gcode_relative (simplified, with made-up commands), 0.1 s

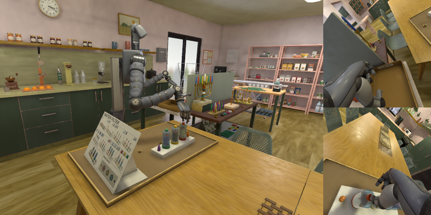R 393 -449 955, 0 0 -100, 33 -94 -1, 16, tips 15 25 125, 15 69 125, 7 43 74, -10 41 65, -22 40 58. L 460 320 1018, 0 0 -100, -86 51 0, 28, tips 16 -17 107, 16 -77 108, 6 -44 74, -10 -40 66, -21 -39 59. Base. Camera 55 -1550 1361, 14 95 -27, 99 -14 3

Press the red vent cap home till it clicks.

T1 G91 G1 X-0.3 Y0.4 Z-5.5 A0.0 B0.0 C0.0 S15.9
T2 G91 G1 X0.0 Y0.0 Z0.0 A0.0 B0.0 C0.0 S28.1
